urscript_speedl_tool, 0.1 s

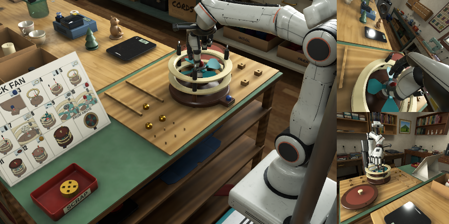R 85 727 1254, 0 100 0, -11 0 99, 39, tips 20 36 177, 33 95 178, 9 96 178, -14 57 94, -30 55 84. Base. Camera 883, -2 62 78, 100 3 0

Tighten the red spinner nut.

speedl(in_tool([-0.010, -0.122, -0.006, 0.00, 0.00, 0.00]), a=5)
rq_move(188)
set_thumb([0.000, -0.014, -0.002])
set_index([0.000, 0.000, 0.000])
set_middle([0.000, 0.000, 0.000])
set_ring([0.000, 0.000, 0.000])
set_little([0.000, 0.000, 0.000])
set_base([0.000, 0.000, 0.00])
